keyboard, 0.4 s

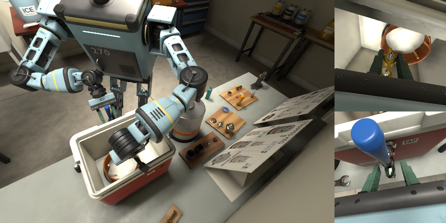R -228 627 463, 36 73 -57, -83 -2 -56, 46. L -114 620 293, -8 95 29, -83 9 -55, 28. Base. Camera 1542, 4 76 65, 100 -6 0

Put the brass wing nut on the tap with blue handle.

R> d1 f1 x40 L> x28
